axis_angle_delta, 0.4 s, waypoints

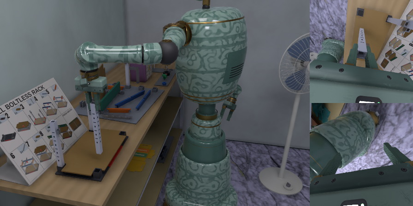R 77 -342 599, 0 49 -87, 1 -87 -49, 110. L 20 735 1086, 0 -1 -100, 87 49 0, 20. Base. Camera -865 1270 1566, 65 -63 -42, -70 -71 -2

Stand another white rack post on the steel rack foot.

right position: 0.0 0.0 0.0; rotation: -0.69 -0.69 0.21 0.4
left position: -5.3 5.1 -1.4; rotation: 0.40 0.14 0.91 1.7; gripper: 0.0
base: 0.0 0.0 0.0
